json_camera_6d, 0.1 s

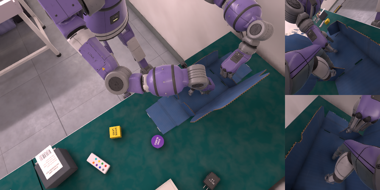R 257 -16 851, -14 46 88, 93 -25 28, 33, tips 15 13 124, 15 80 125, 6 43 74, -10 40 66. L 384 -90 824, 21 51 83, 82 -55 13, 0, tips 14 -42 122, 17 -54 124, 6 -45 63, -10 -42 56. Base. Camera 830, -10 -38 -92
{"right": {"position": [0.257, -0.016, 0.851], "rotation": [-0.346, -0.854, 0.389, 0.928, -0.250, 0.276], "gripper": 0.033, "thumb": [0.015, 0.013, 0.124], "index": [0.015, 0.080, 0.125], "middle": [0.006, 0.043, 0.074], "ring": [-0.010, 0.040, 0.066]}, "left": {"position": [0.384, -0.090, 0.824], "rotation": [-0.527, -0.656, 0.540, 0.822, -0.554, 0.129], "gripper": 0.000, "thumb": [0.014, -0.042, 0.122], "index": [0.017, -0.054, 0.124], "middle": [0.006, -0.045, 0.063], "ring": [-0.010, -0.042, 0.056]}, "base": [0.000, 0.000, 0.000]}

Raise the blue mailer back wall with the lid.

{"right": {"position": [0.258, -0.013, 0.860], "rotation": [-0.342, -0.855, 0.389, 0.926, -0.237, 0.293], "gripper": 0.046, "thumb": [0.014, 0.013, 0.124], "index": [0.013, 0.104, 0.123], "middle": [0.006, 0.043, 0.074], "ring": [-0.010, 0.041, 0.066]}, "left": {"position": [0.382, -0.091, 0.836], "rotation": [-0.534, -0.667, 0.520, 0.822, -0.554, 0.134], "gripper": 0.000, "thumb": [0.019, -0.064, 0.112], "index": [0.021, -0.031, 0.112], "middle": [0.006, -0.045, 0.063], "ring": [-0.010, -0.042, 0.056]}, "base": [0.000, 0.000, 0.000]}
